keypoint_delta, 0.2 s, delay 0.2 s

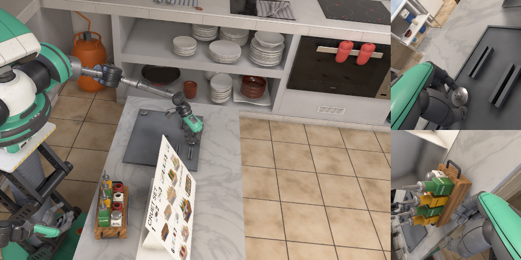R -362 1093 782, 30 7 95, 63 74 -26, 30, tips 15 24 125, 21 70 125, 4 69 125, -12 70 122, -28 72 109. L 87 1209 1304, -1 100 0, -83 -1 56, 18, tips 15 -24 125, 15 -72 125, 6 -43 74, -10 -41 66, -21 -39 59. Base. Camera 1232, 6 66 75, 100 -9 0

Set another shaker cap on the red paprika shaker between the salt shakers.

R500500500497497501503503499t500500500m500500500r500500500l500499500 L500500500514501491485500510t501486496i502514497m500500497r500500497l501500497 B500500500
